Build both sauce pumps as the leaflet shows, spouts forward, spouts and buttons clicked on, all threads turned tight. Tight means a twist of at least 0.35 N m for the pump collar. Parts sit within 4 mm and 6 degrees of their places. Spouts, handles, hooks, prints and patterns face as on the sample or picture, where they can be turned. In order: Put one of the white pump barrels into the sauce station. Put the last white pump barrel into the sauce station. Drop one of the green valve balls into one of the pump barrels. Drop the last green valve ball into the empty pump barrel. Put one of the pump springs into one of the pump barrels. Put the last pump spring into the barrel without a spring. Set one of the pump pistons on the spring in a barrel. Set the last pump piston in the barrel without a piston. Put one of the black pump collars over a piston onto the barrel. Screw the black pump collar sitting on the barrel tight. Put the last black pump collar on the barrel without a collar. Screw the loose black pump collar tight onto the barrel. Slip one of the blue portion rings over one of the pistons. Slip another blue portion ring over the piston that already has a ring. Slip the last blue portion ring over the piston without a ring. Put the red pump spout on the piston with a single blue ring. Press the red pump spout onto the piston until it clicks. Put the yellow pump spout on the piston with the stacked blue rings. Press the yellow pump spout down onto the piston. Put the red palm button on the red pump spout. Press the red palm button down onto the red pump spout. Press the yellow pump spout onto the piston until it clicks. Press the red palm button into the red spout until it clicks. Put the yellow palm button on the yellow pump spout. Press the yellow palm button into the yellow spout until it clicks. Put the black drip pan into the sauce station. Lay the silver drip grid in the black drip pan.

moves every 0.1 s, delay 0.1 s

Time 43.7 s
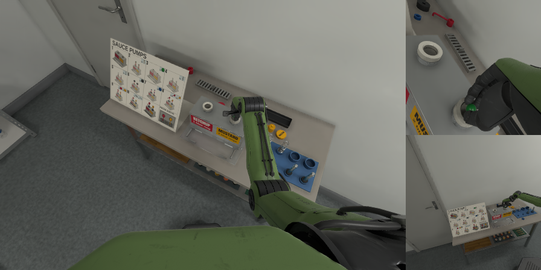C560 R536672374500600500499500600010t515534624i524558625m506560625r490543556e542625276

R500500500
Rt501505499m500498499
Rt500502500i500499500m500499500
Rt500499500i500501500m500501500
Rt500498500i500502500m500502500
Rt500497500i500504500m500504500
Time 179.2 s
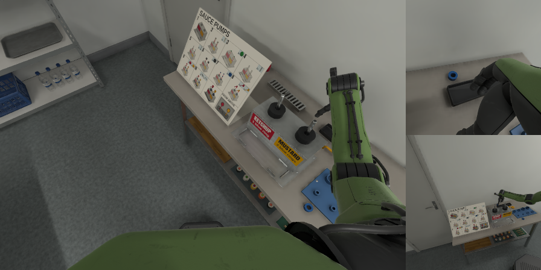C560 R623654359489598519597514483069t515505624i524589625m506589625r490540566e587608285

B564500498
B562500498
B559500499
B552500499
B543500499
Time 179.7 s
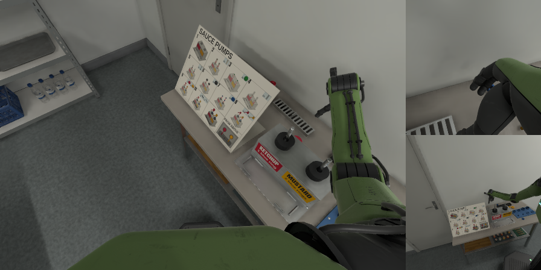C560 R623654359489598518597514483069t515505624i524589625m506589625r490540566e587608283

B533500499
B522500499
B510500500
hold
hold
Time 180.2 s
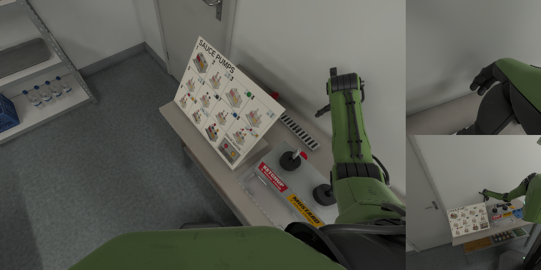C560 R623654359489598518597514482069t515505624i524589625m506589625r490540566e587608280

R505495493498502499500t500507500i500493500m500493500 B500500500
R511493489496503498500t500513500i500488500m500488500
R518490483494505498500t500513500i500488500m500488500
R522486476492507497500t500504500i500499500m500498500
R526482471491508497500t501517497i499492499m500492498r500500498
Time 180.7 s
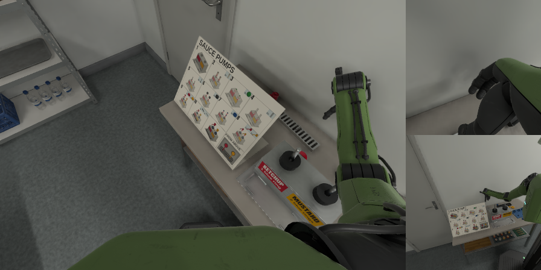C560 R629650353493599512597510476046t515516624i524577626m506577625r490540566e591605280

R527481469491509497500t500502500i500497500m500497500r500499500
R525482472492509497500t500503500m500497500r500500501
R522485475492507497500t499495501r500500501
R517489480494505498500
R512492486496504498500
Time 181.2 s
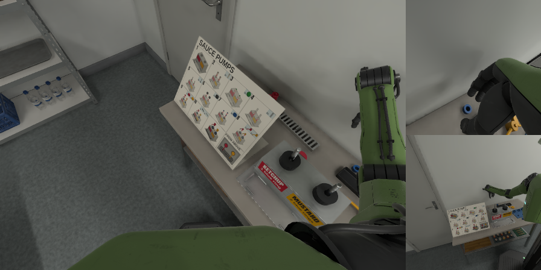C560 R642641338499600497592500461038t515521624i524575625m506574625r490540566e599600277

R506495492
hold
hold
hold
hold
B499500499
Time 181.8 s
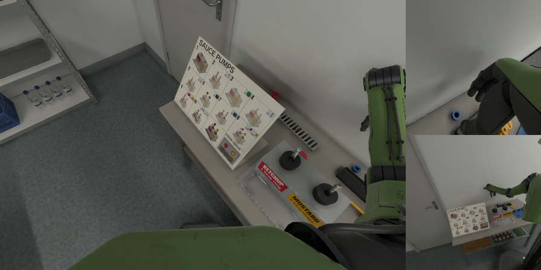C560 R644640335501600495591497459039t515520624i524575625m506574625r490540566e600599277

B492500490
B480500478
B473501470
B479501476
hold
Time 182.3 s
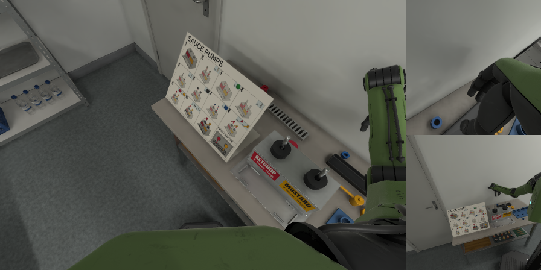C560 R644640335501600495591497459039t515520624i524575625m506574625r490540566e599600280

hold
hold
hold
hold
hold
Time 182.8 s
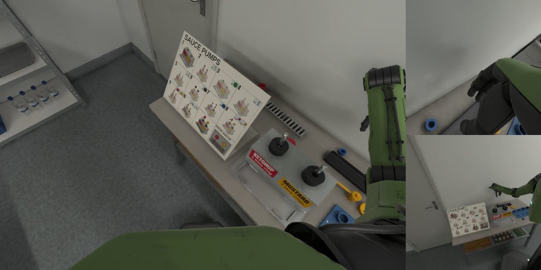C560 R644640335501600495591497459039t515520624i524575625m506574625r490540566e600599276

hold
hold
hold
hold
R500500498
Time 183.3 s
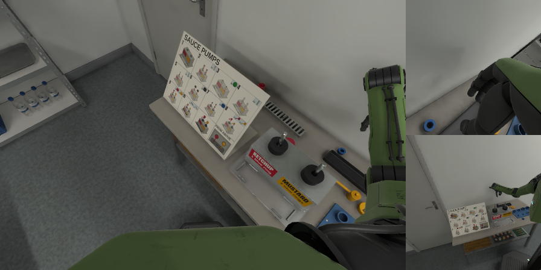C560 R644640335501600495591497459039t515520624i524575625m506574625r490540566e600599277

R500505500e500506500
R500513501e500513500
R500520501e500519500
R500524500e499522500
R499527500e499523500
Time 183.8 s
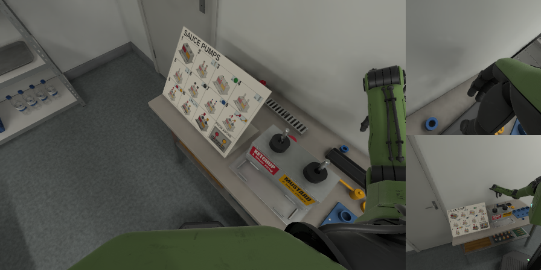C560 R644640335501600495591498459039t515520624i524575625m506574625r490540566e600598276

R499523500e499522500
R499521500e500521500
R500520500e500520500
R500519500e500520500
R500520500e500521500
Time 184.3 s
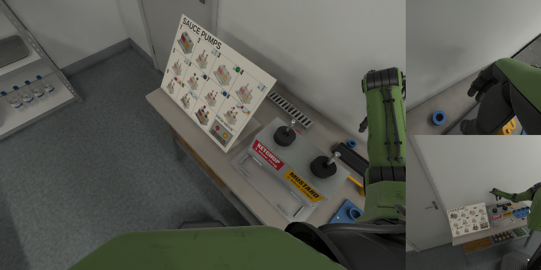C560 R644641335500600495591498459039t515520624i524575625m506574625r490540566e599599276

R500522500e500522500
R500521500e500521500
R500517500e501520500
R499509500e501515501
hold
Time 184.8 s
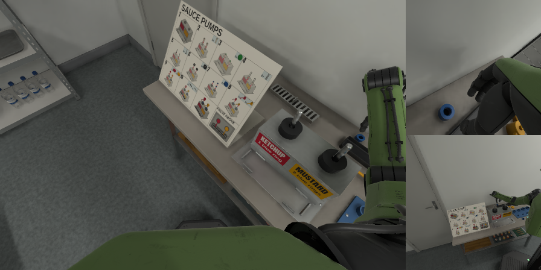C560 R644640335501600495591497459039t515520624i524575625m506574625r490540566e600600276

R500500500
R500500500
hold
hold
R505501507502499500500
R509503512504498500500
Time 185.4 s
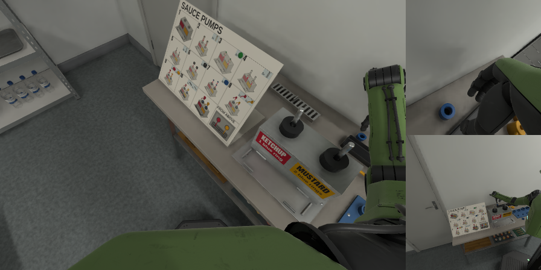C560 R644640335501600495591497459039t515520624i524575625m506574625r490540566e600599277

R507510509503497500500
R503515504502496500500
R500511501
R499504500
hold
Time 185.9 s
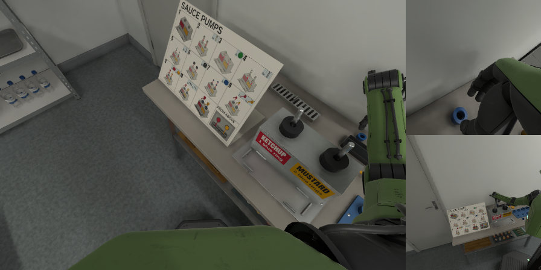C560 R647644339500600500593499463039t515520624i524575625m506574625r490540566e599600278

R500500500
R500501500
R500506500500498500500
R500513500500497500500
R500517500500496500500
R500518500500495500500
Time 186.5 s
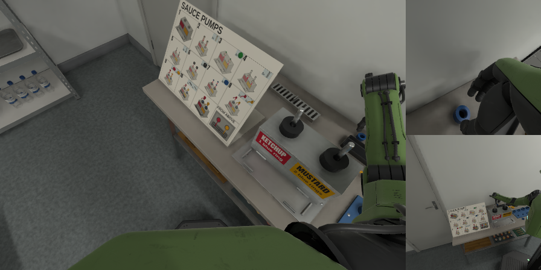C560 R647648339500600500594500466039t515520624i524575625m506574625r490540566e598601277

R500515500500496500500
R500512500500497500500
R500506500
R500502500
hold
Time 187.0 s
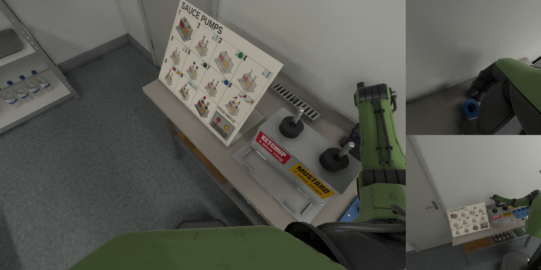C560 R647654339500600500596500472039t515520624i524574625m506574625r490540566e597603276

hold
Rt500505500i500495500m500495500
hold
Ri500495500
Rt500503500i500495500m500496500
Rt500500501i500499500m500499500
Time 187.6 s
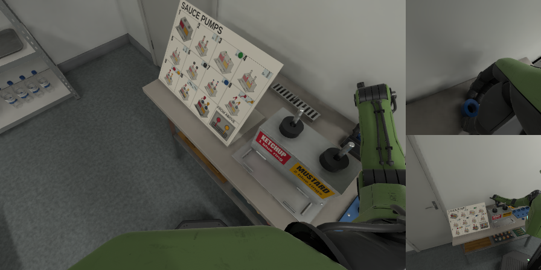C560 R647654339500600500596500472030t515524624i524570626m506569625r490540566e597603276

Rt501515497i499492498m500493498r500500499
Rt502525492i498487496m500488496r500500497
Rt502522493m500489496
Rt502517495i499490498m500490497r500500497
Rt501514496i499491498m500492498r500500497
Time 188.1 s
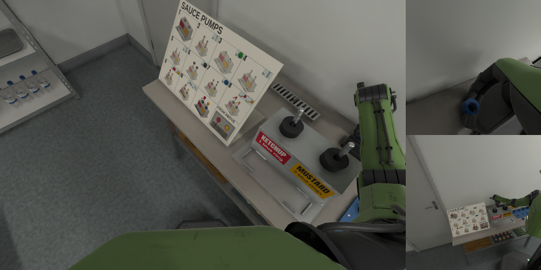C560 R647654339500600500596500472022t515529624i523566625m506566625r490540563e597603276

Rt501509498i499494499m500494499
Rt500505499i499497499m500497499r500500497
Rt500503499i500498499
Rt500502499m500498499r500501498
R500495500500501500500i500498500
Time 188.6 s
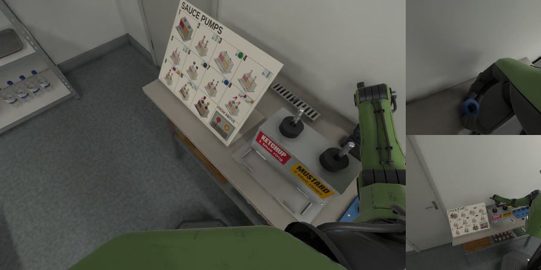C560 R647654339500600500596500472024t515527624i524566625m506566625r490541559e597603276

R500487500500503500500t500504499r500501500
R498481500500501499500t501508499i499497500m500497499
R496482499499494497500r500501499
R495487497498489495500i500496499m500496499r500501498
R494492496498486495500t501506499
